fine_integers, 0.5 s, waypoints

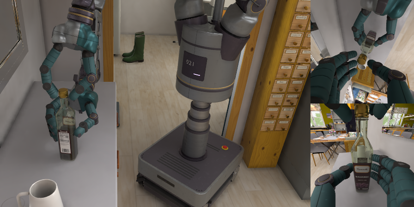R 998 -29 968, 80 56 -21, 57 -82 0, 56, tips 0 -42 231, 37 41 235, 0 42 235, -37 42 235. L 1007 -13 1142, 41 8 -91, -72 64 -27, 36, tips 0 34 232, 37 -31 234, 0 -31 234, -37 -30 235. Camera 1553 771 1649, -70 -51 -51, -62 78 7
99753,-2906,96808,-20867,-6496,-16867,5578,0,-4249,23147,3685,4143,23451,0,4159,23456,-3685,4165,23467,100747,-1329,114163,-11788,24540,-1518,3618,0,3350,23188,3685,-3069,23446,0,-3098,23439,-3685,-3042,23450

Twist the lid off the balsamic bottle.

99817,-2900,96799,-20876,-6475,-16870,4125,0,-2260,22612,3685,3084,23209,0,3096,23211,-3685,3016,23201,101385,-2003,114342,-3717,27355,-3409,3594,0,3378,23175,3685,-3055,23452,0,-3139,23473,-3685,-3036,23468
